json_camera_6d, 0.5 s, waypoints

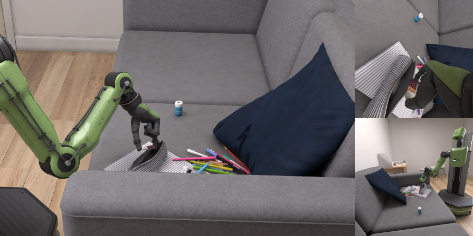R -94 85 1681, 11 99 -2, 65 -6 76, 35, tips 15 13 125, 15 81 125, 6 45 63, -10 42 56. Camera 1539, 3 -85 -53
{"arm": {"position": [-0.094, 0.085, 1.681], "rotation": [-0.754, 0.095, 0.650, 0.647, -0.061, 0.760], "gripper": 0.035, "thumb": [0.015, 0.013, 0.125], "index": [0.015, 0.081, 0.125], "middle": [0.006, 0.045, 0.063], "ring": [-0.010, 0.042, 0.056]}}

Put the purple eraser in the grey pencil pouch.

{"arm": {"position": [-0.098, 0.107, 1.692], "rotation": [-0.771, 0.104, 0.628, 0.625, -0.060, 0.778], "gripper": 0.019, "thumb": [0.016, 0.029, 0.123], "index": [0.016, 0.067, 0.124], "middle": [0.006, 0.045, 0.063], "ring": [-0.010, 0.042, 0.056]}}
